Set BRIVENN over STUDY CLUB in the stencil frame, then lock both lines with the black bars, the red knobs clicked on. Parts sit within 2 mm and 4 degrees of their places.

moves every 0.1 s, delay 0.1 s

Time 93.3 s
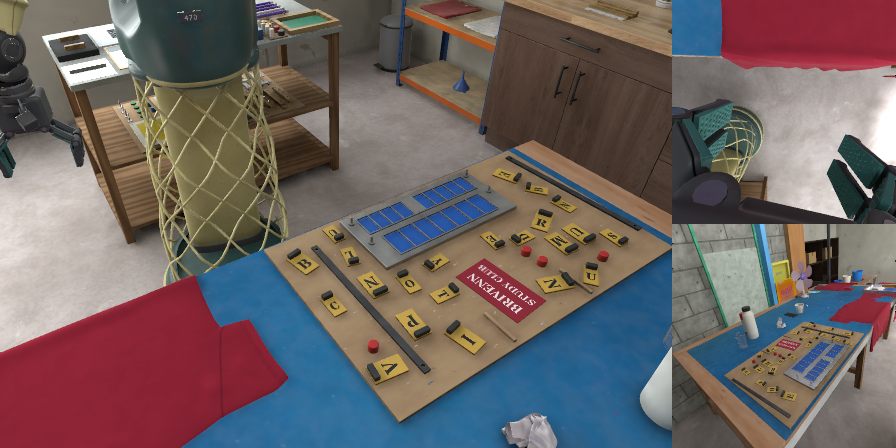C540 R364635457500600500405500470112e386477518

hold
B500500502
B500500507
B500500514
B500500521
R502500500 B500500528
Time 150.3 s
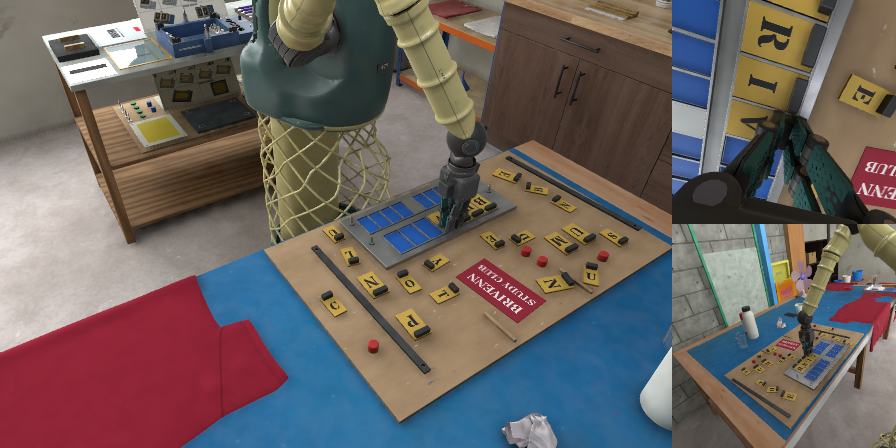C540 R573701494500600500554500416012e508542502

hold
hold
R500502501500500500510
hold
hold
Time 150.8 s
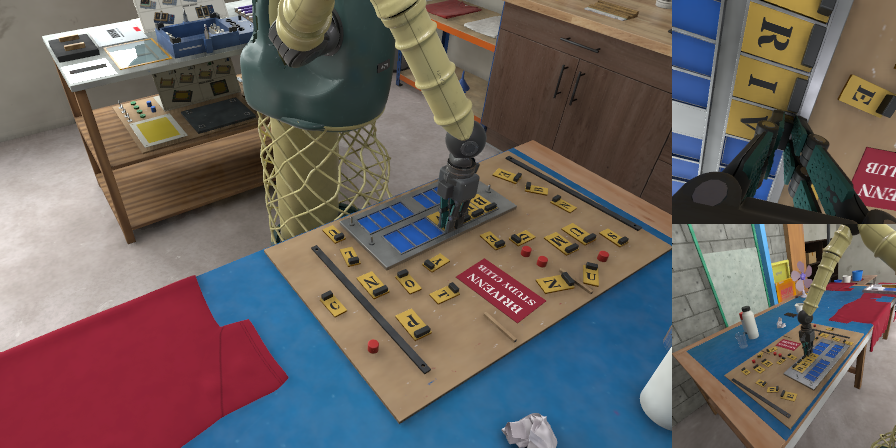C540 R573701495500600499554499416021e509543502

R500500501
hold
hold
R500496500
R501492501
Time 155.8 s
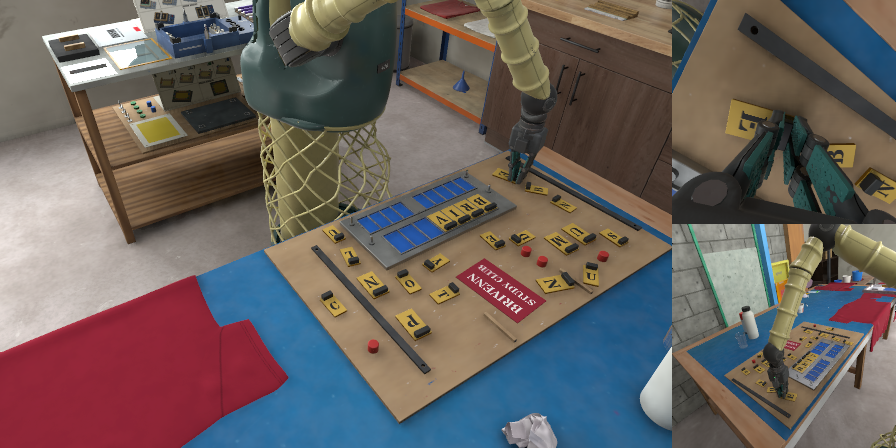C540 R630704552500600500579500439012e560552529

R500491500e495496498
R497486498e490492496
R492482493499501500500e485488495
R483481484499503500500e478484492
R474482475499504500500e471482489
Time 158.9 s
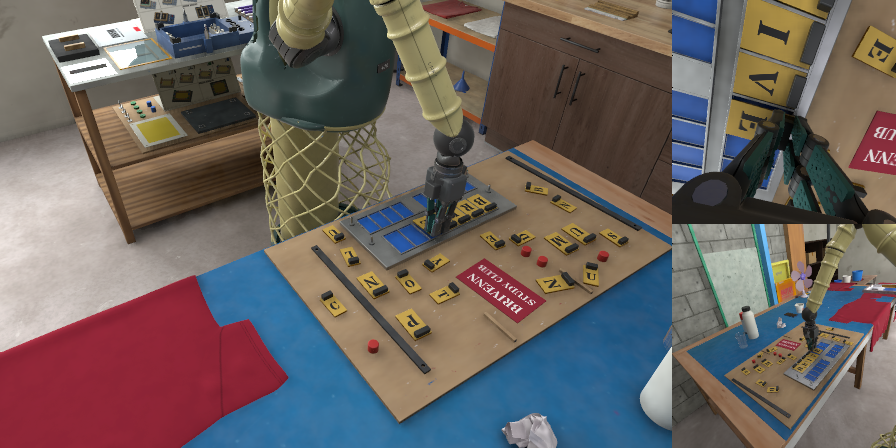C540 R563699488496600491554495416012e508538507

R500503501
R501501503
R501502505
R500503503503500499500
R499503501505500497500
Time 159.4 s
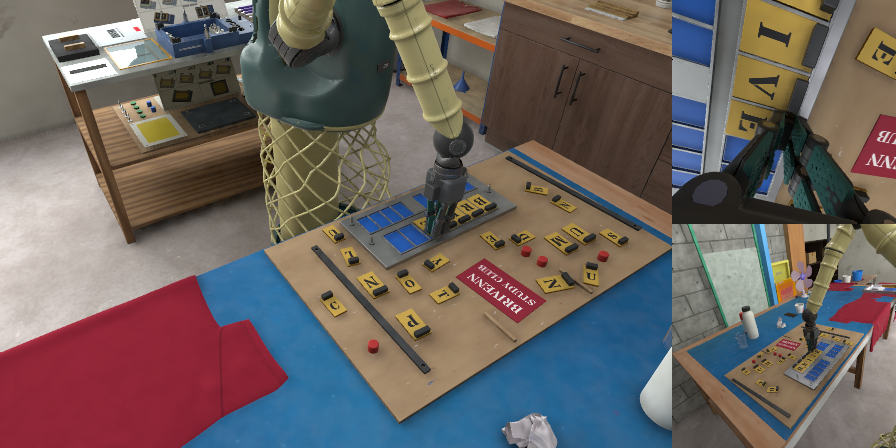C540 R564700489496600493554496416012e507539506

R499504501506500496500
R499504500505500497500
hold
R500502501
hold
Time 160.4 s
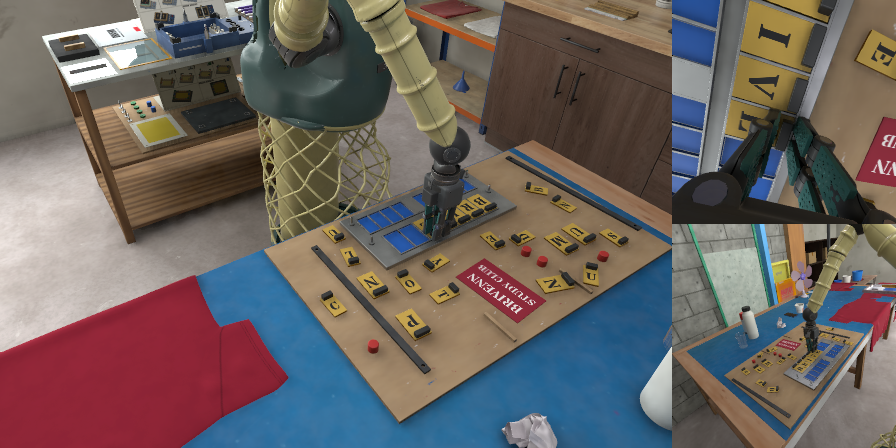C540 R563701488500600499554499416021e499543499

hold
hold
R500498501
R500494500
R503488498500503500500
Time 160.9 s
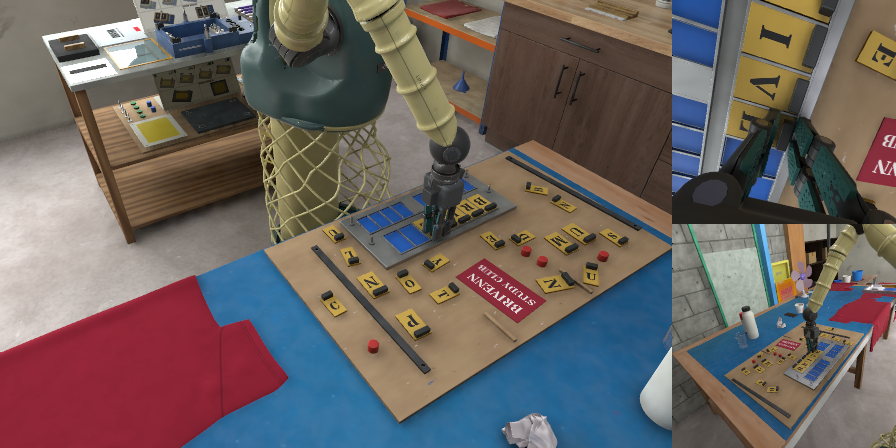C540 R563700488500600499554499416022e498542500

R508484496500506500504
R518486491500514500500
R529489485500523500500
R539494479500530500500e529506502
R544499475500535500500e537510502
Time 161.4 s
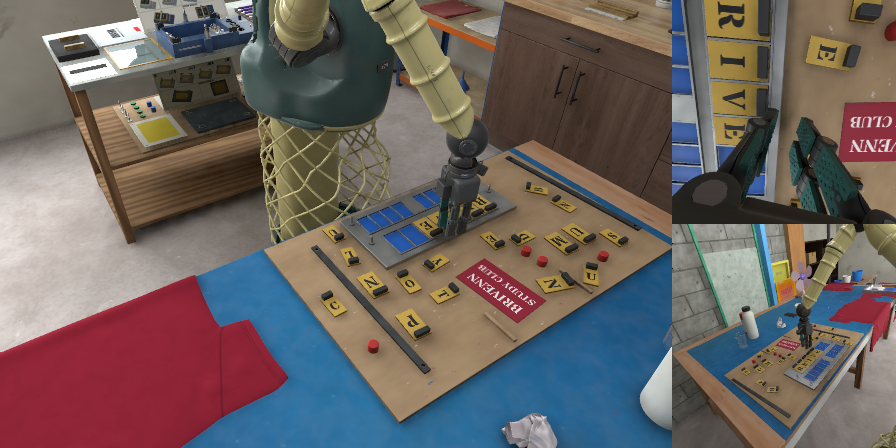C540 R576694482500600499523499403026e505541502

R546501474500537500500
R547500474500537500500
R547499474500538500500
R546500474500538500500
R546500474499538499500
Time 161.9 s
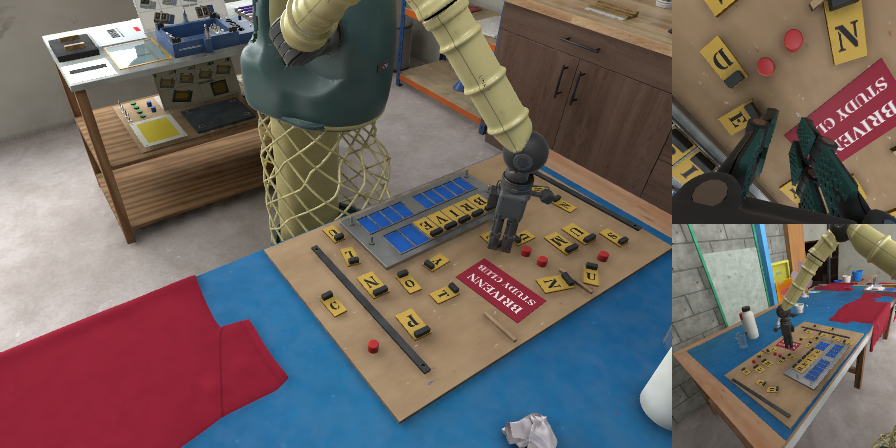C540 R601694467499600501452500412026e529549506

R547500474499537499500
R547500474499537500500e540524509
R545501475499536500500
R538503478499531499500
R529503483499524499500
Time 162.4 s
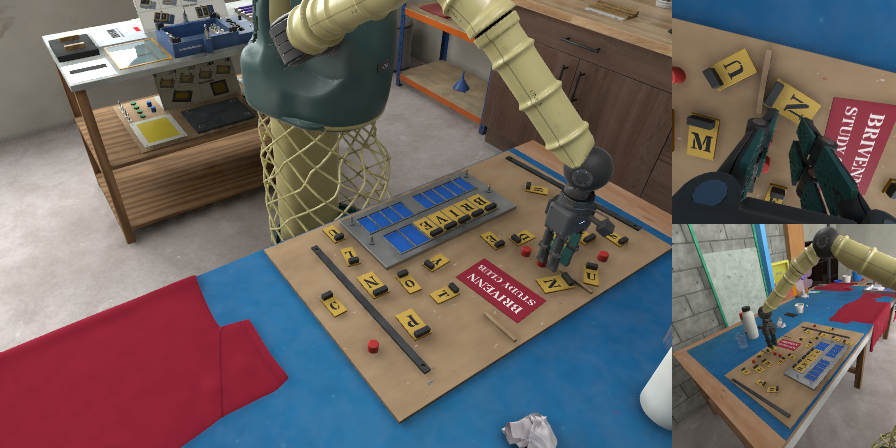C540 R626694454499600501407500462026e551563511

R518503490499515499500
R508503494499507500500
R502502498
R501500500
R500499501500500499500
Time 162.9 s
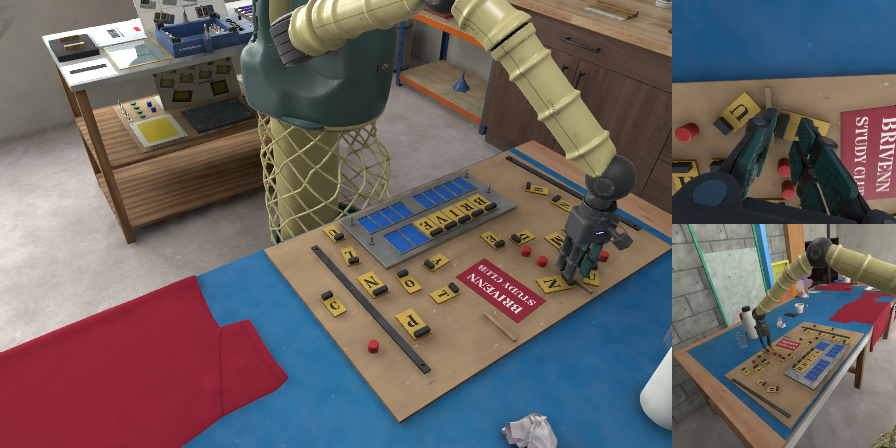C540 R632696451499600500403500476026e556568512

hold
R500500500
R500505500
R500510500
R500513500
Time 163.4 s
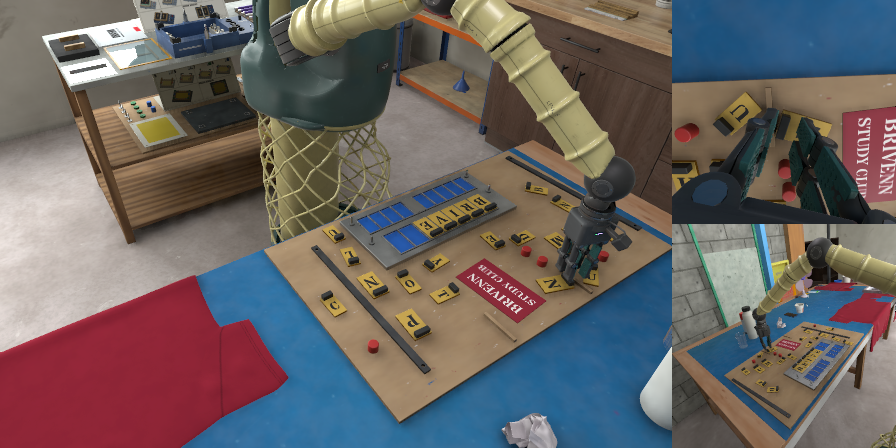C540 R632698451500600500403500476026e556569511

R500513500
R500511501
R500508501
hold
hold
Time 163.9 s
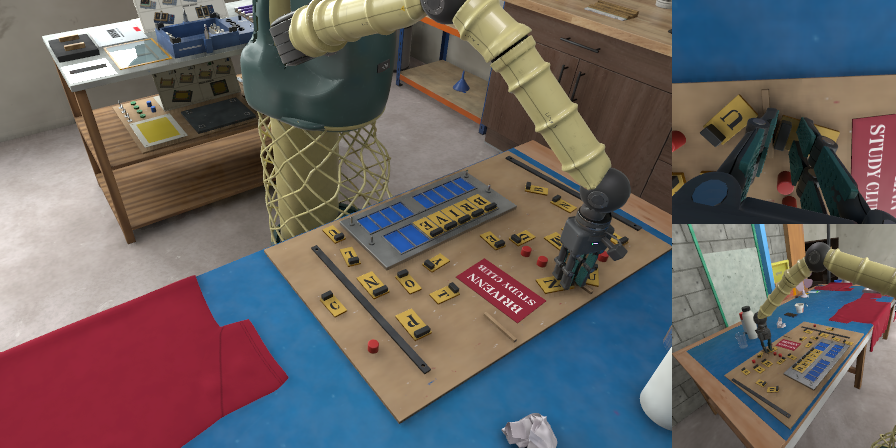C540 R632703451500600500403500476026e557572510

R500499500500500500475
hold
hold
hold
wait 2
R500496501
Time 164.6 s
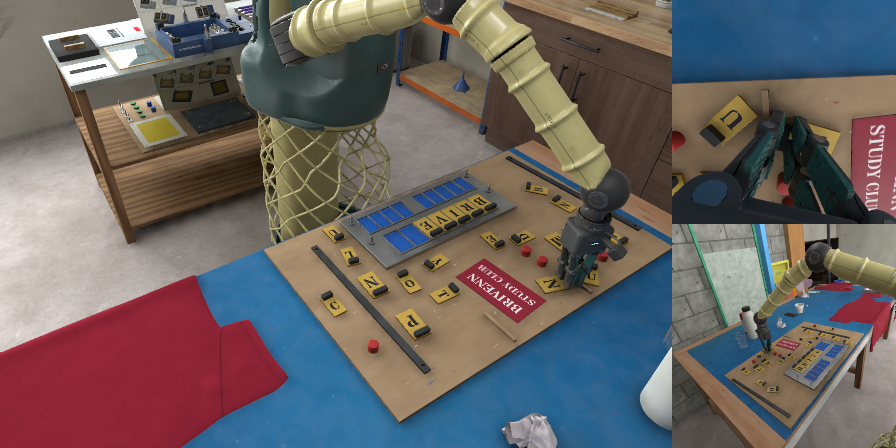C540 R632703451500600500403500476012e557572510

R499491501499501500500
R495484502499503500500
R489480505500505500500
R476480510500511500500
R462483515499517500500
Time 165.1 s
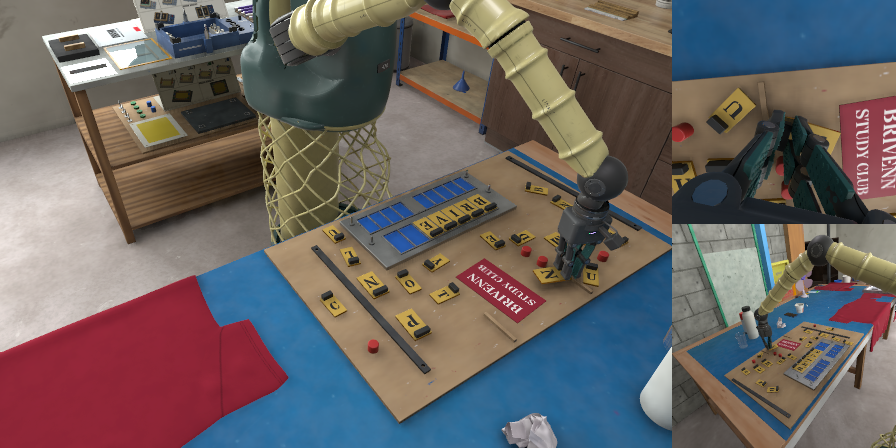C540 R624694454501600499401501489012e554562514

R450488521499522499500
R442493524499526500500
R440497524499527500500e484465521
R440499524499527500500e486469521
R439500524499528501500e490472522
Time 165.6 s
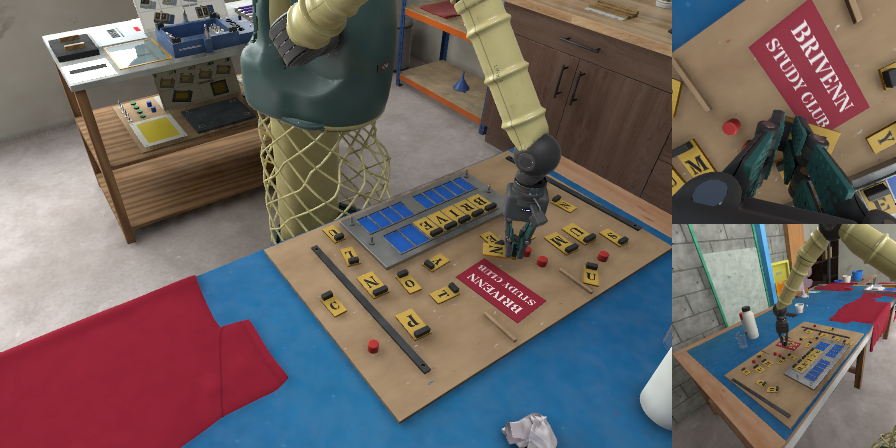C540 R592692466502600495408504538012e544541525

R439499525498528501500
R440499525498527501500
R441499524499527501500
R447500521499524501500
R455501518499520502500
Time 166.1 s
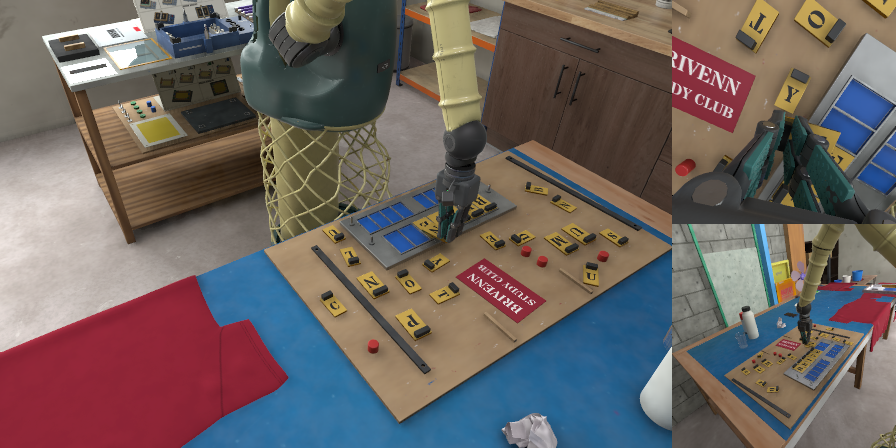C540 R562692478499600492434506575012e539529535

R470503513500514502500
R484505507500508501500
R493506503500504501500
R498505500
hold
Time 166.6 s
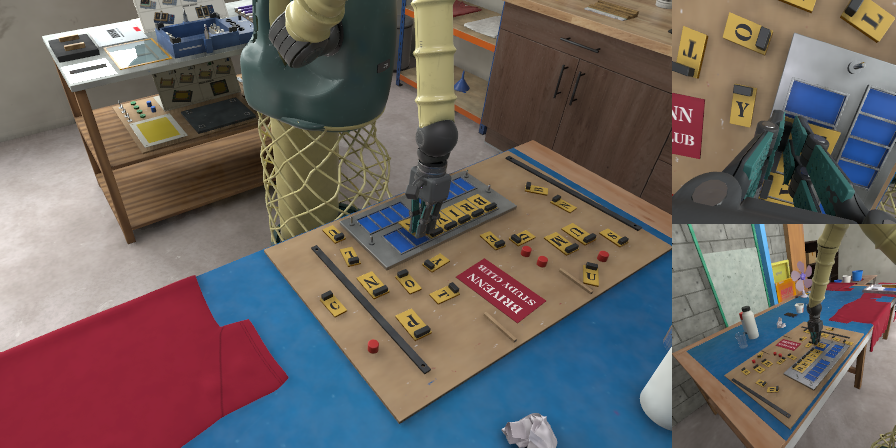C540 R553694482496600492446505584012e540529536

hold
hold
R501505500
R501509501
R500510500
R500507500
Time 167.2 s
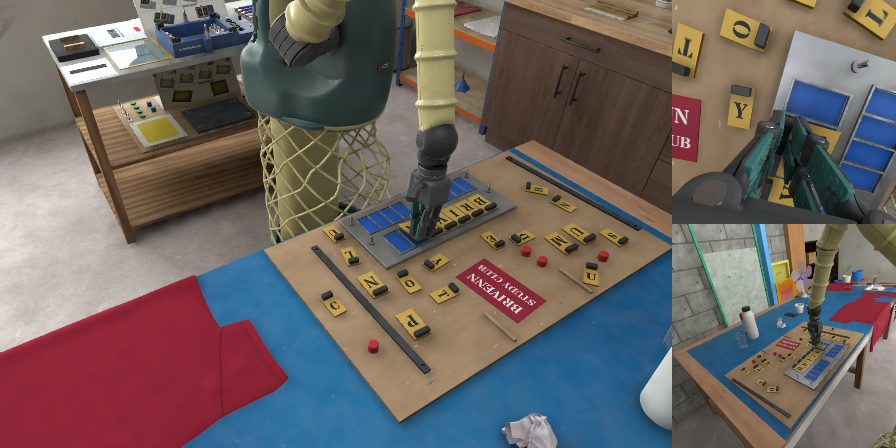C540 R553697482496600492446505584012e541531534

R500504501
R501502501
R501502503
R501502505
R500503503502500498500
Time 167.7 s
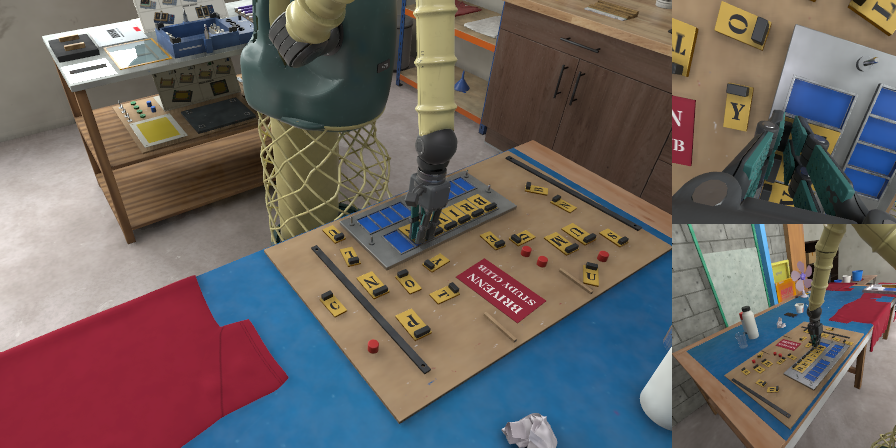C540 R553699482497600492446505584012e542532534

R500504501505500497500
R499505500506500497500
R499504500505500498500
R500503500503500499500
hold
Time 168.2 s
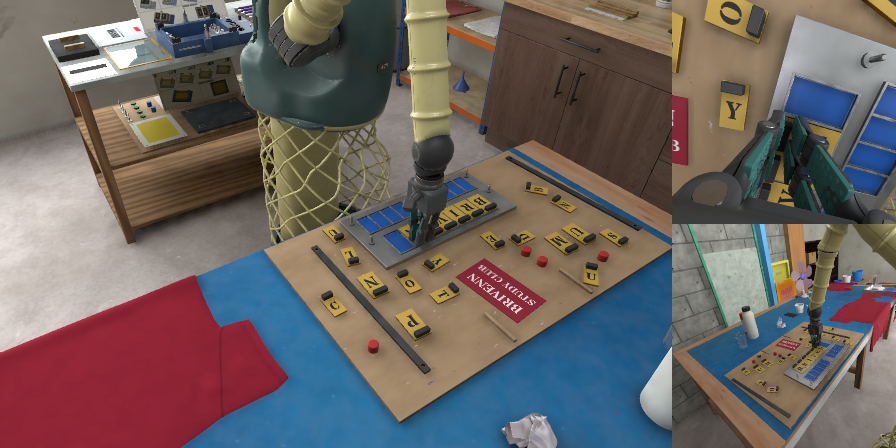C540 R553700482501600500446501584012e534533526

R500502501
hold
R500503501500500499510
hold
hold
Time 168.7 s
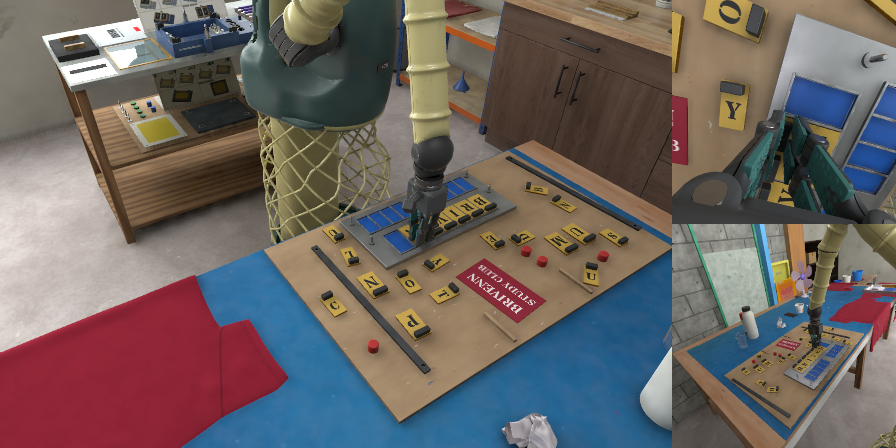C540 R553700482501600500446501584015e533533525

R500500500
hold
hold
hold
R500496500
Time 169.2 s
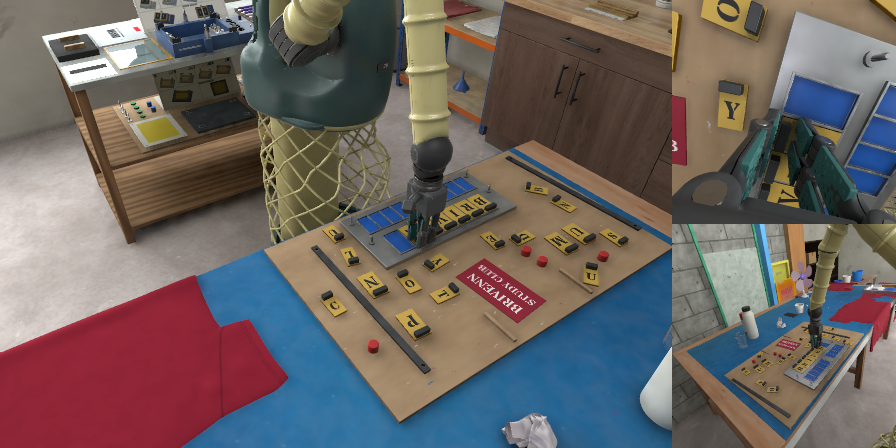C540 R553701482501600500446501584022e533533525

R500492500
R498488498
R495486493500500501503e491492504
R488488482e486495497
R480491471500501500500e483499489
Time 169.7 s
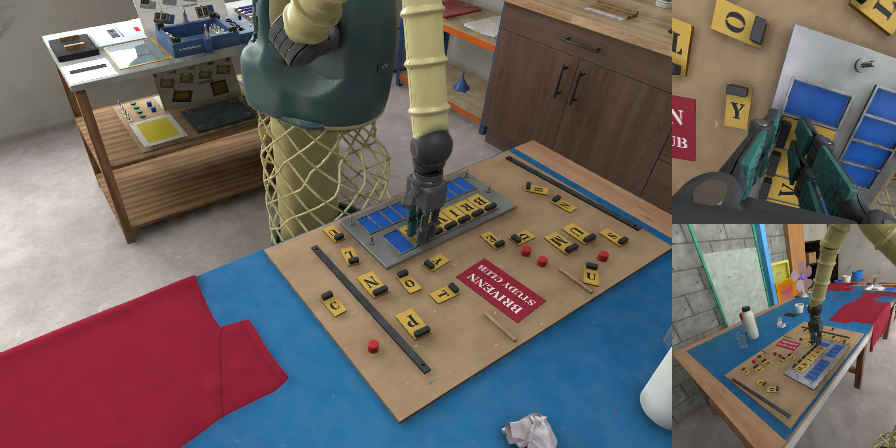C540 R550695478500600500446501584025e529530526

R472495460500502500500e479504480
R467499453500502500500
R465501450500502500500
R465501451500502501500
R471501458
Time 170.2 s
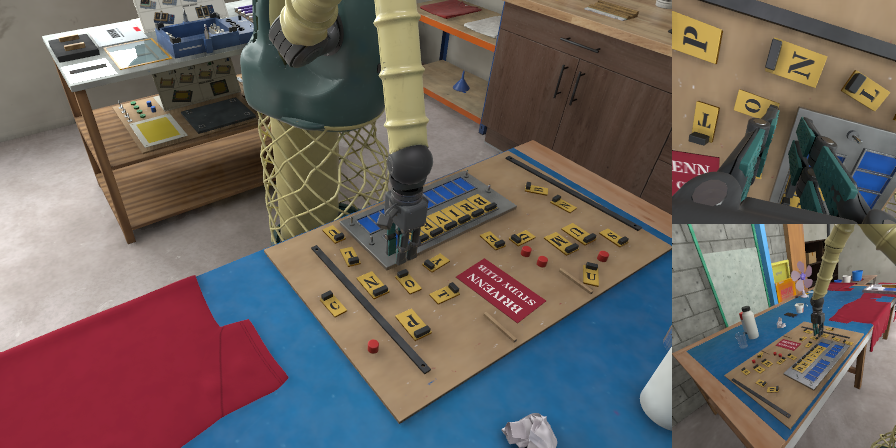C540 R535694455501600500449500586025e516534513

R478503467499501501500
R486504480
R493503491
R498501497
hold
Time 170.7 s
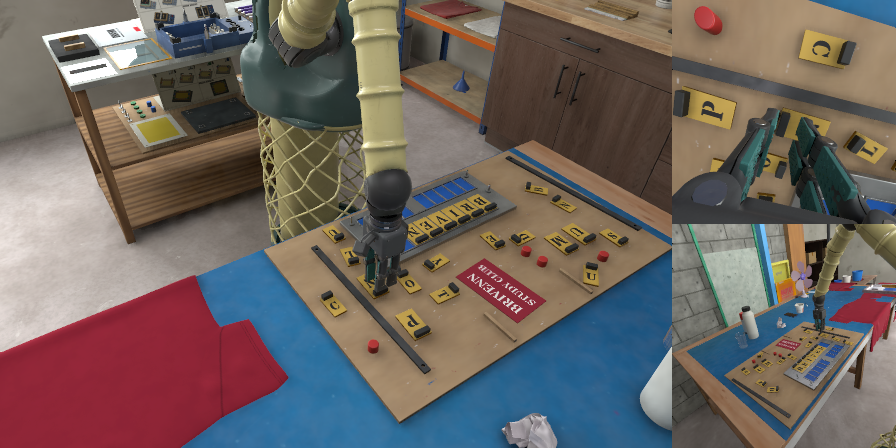C540 R526696442500600500450500586025e512538507

hold
hold
hold
R501499502
hold
hold
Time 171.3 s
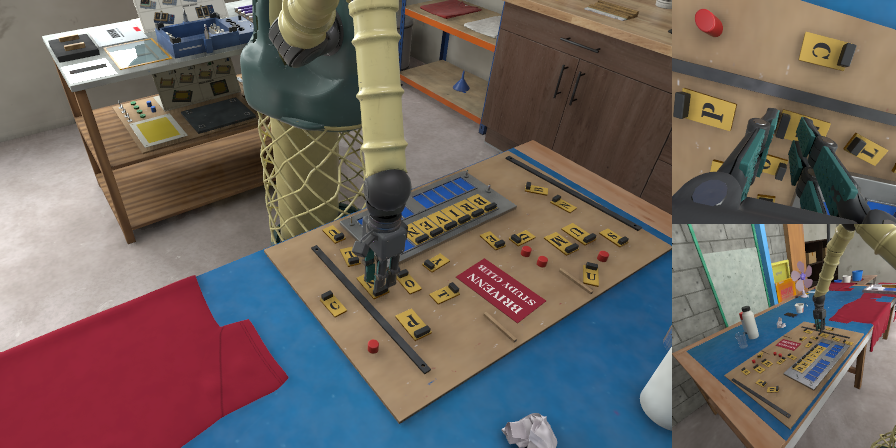C540 R526696442500600500450500586025e512538508

hold
R500505500
R500511500
R500515500
R500515500
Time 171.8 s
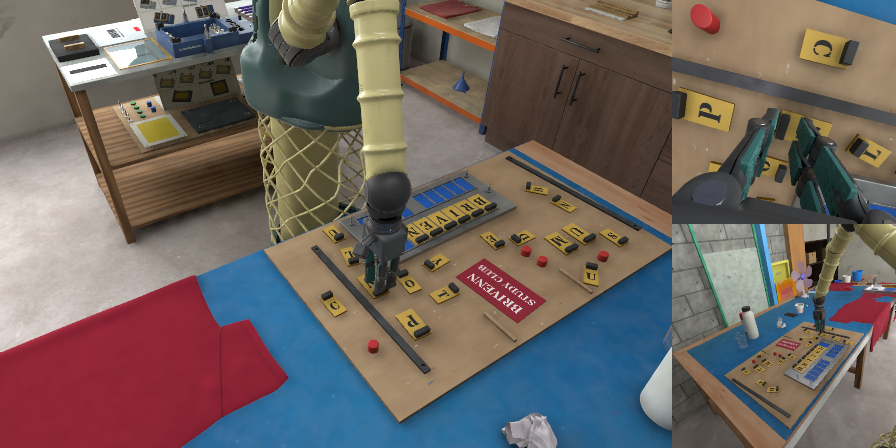C540 R526700442500600500450500586025e513541505

R500512500
R500508501
R500503501
hold
R500499501500500500475
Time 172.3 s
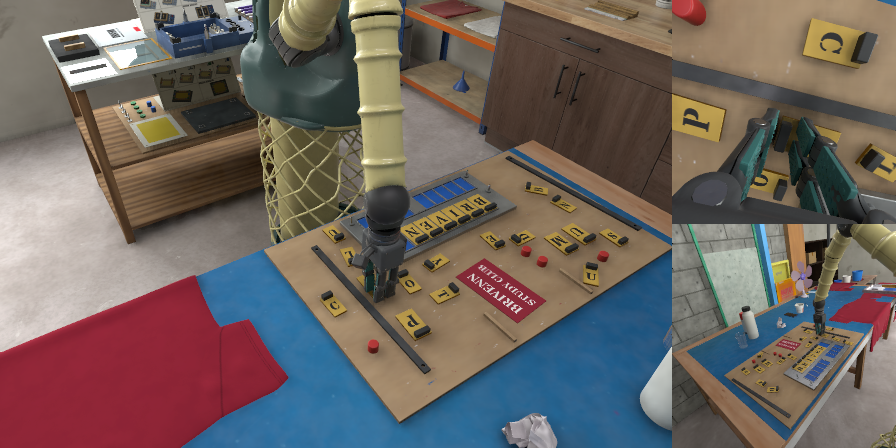C540 R526704442500600500450500586025e514544503

hold
hold
hold
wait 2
R500496500
R501491501
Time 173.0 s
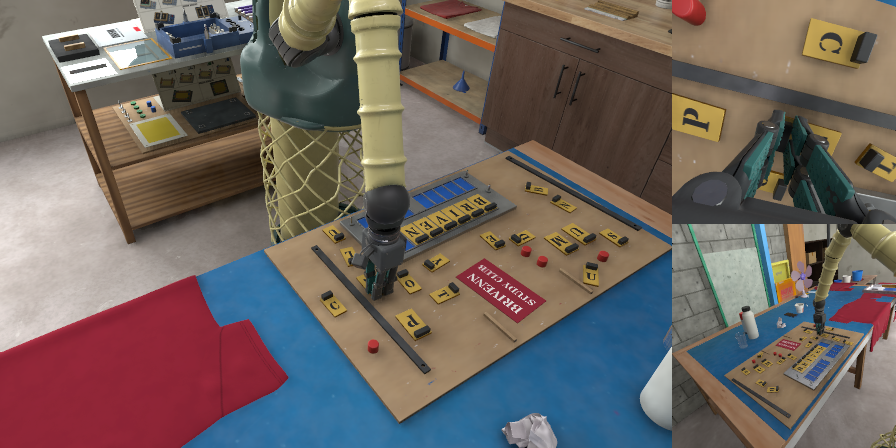C540 R526704442500600500450500586012e513543503

R503485504
R505481510499500500500
R511480522498499501500
R519482534498498502500e516479529
R526487545497498502500e525480534
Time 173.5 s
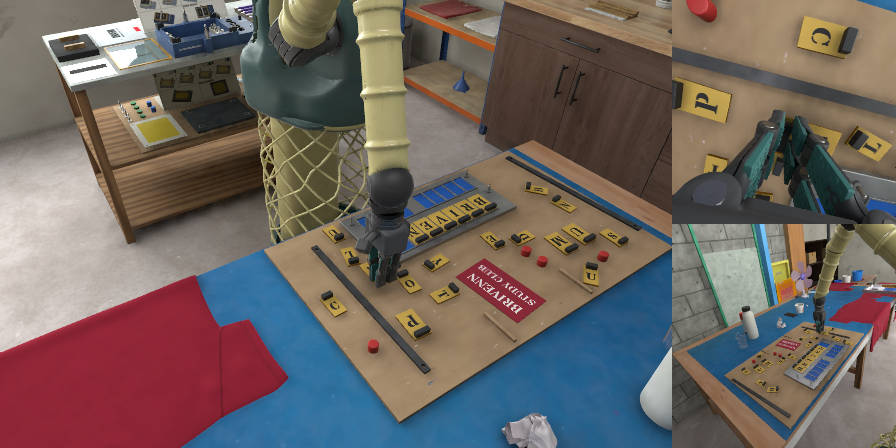C540 R530695449499600498449502586012e517534514

R528492550497498502500e532483538
R526497548497498502500e532488535
R522500540498498501500e526492529
R514503527499499501500e517497517
R508505515
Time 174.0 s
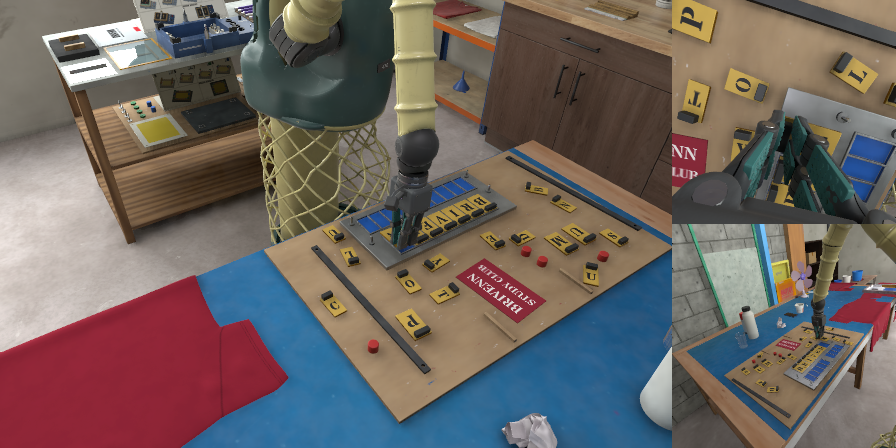C540 R543693473496600492446505584012e533528531

R503506505500500500500
R501505501
hold
hold
hold
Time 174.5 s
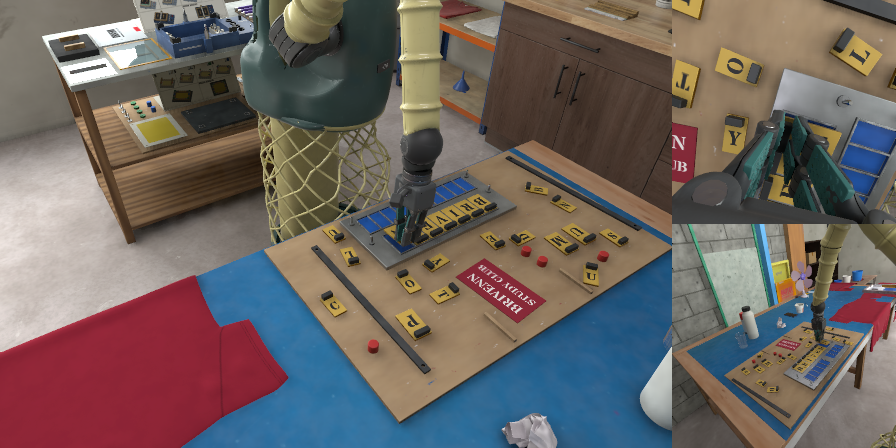C540 R544695476496600491446505584012e534529530

R500505500
R500509500
R500510500
R500507500
R500504500
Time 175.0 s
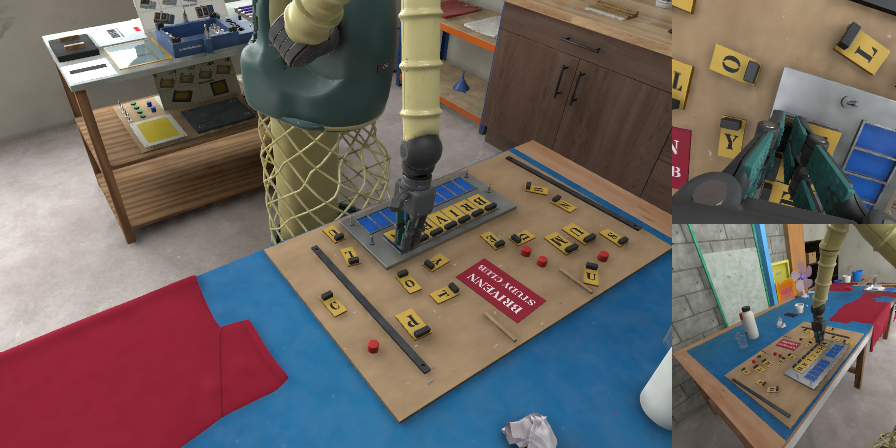C540 R544699476496600492446505584012e535532528

R500503501
R500502503
R501502505
R500503504502500499500
R500503502505500497500
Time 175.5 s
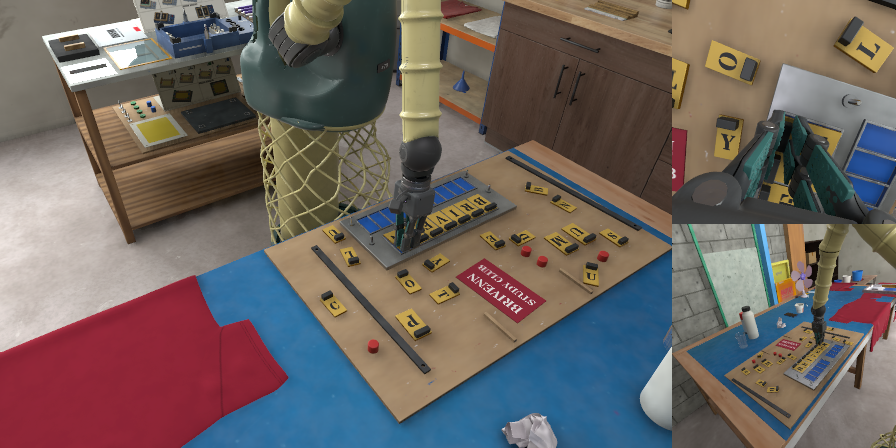C540 R544700476496600492446505584012e534532527

R499504501506500497500
R499505500505500497500
R500503501503500498500
hold
hold
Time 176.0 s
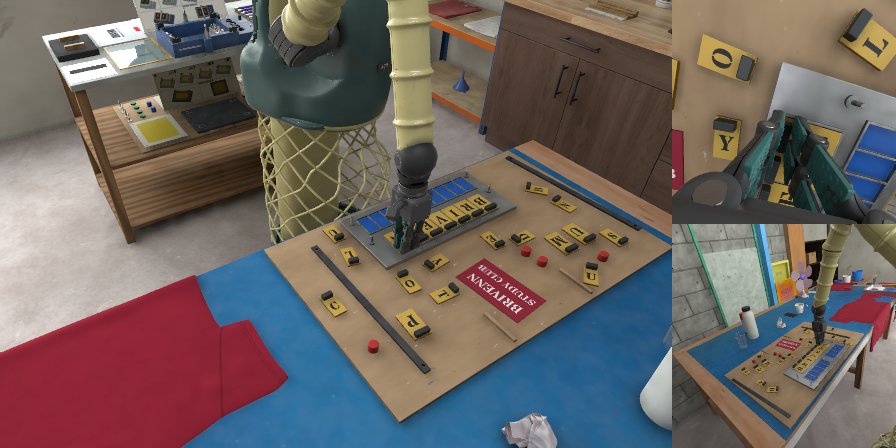C540 R544701476500600499446501584012e527533521

R500502501501500500510
hold
hold
R500501501500500500500
hold
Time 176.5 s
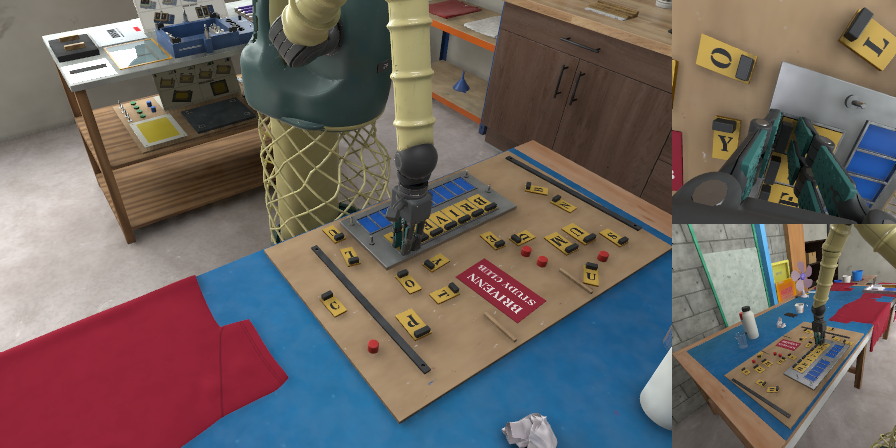C540 R544701476500600499446500584021e527533520

hold
R500497502
R501493502
R504487501500497500500
R510485501500493500503
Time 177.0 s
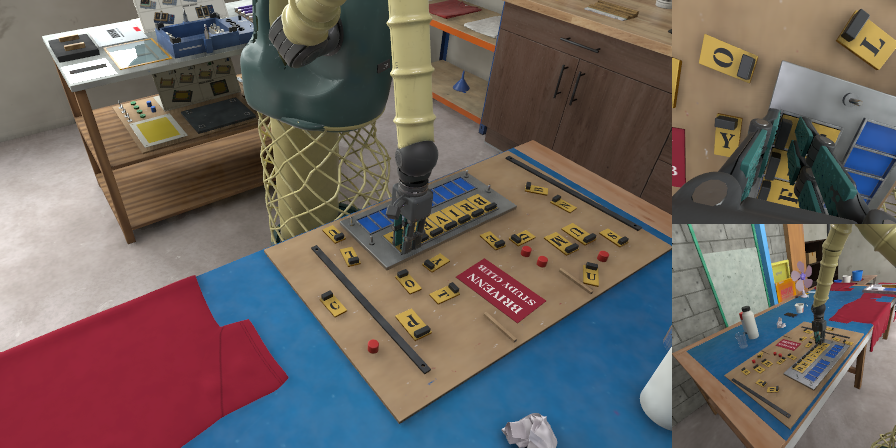C540 R545698476500600500444500583022e526531522

R522486501500486500500
R535490501500478500500
R546495502500470500500
R553498504500464500500
R556499504500462500500
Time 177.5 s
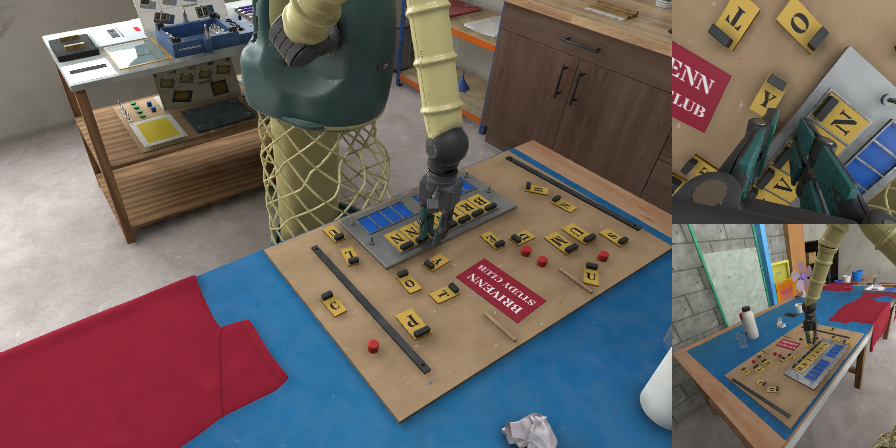C540 R565694477500600499413500548025e531531526

R556500503500463500500
R557500503500463500500e509515490
R557500503500462499500e508516487
R556500503500462499500e509518486
R556501504500462499500e510520485
